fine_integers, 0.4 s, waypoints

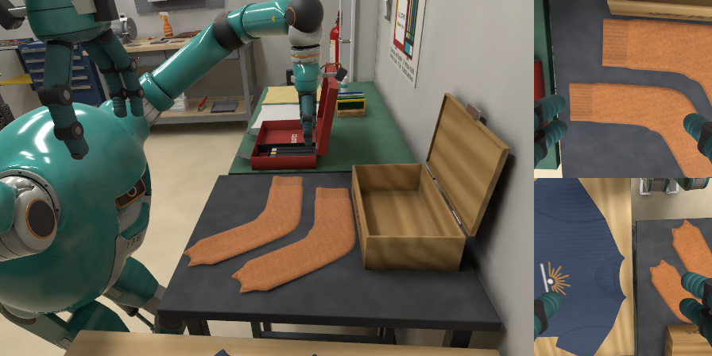R 330 -290 1217, 0 0 -100, 0 100 0, 96, tips 0 -59 146, 12 54 147, -12 54 147. L 551 97 1038, 0 -1 -100, 0 -100 1, 95, tips 0 58 146, 12 -54 147, -12 -54 147. Base. Camera 562 -646 1343, -13 86 -50, 99 10 -9
32972,-29029,121696,-10,31385,-16,9568,0,-5863,14578,1151,5415,14684,-1152,5415,14684,55084,9713,103752,31332,-14,8,9490,0,5829,14572,1152,-5371,14670,-1151,-5371,14669,0,0,0

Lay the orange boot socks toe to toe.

32990,-29027,121689,-11,31390,-18,6907,0,-4704,14574,1151,3554,14676,-1152,3555,14676,58544,10725,96674,31298,-4,57,6760,0,4671,14570,1152,-3475,14663,-1151,-3476,14663,-4,13,3
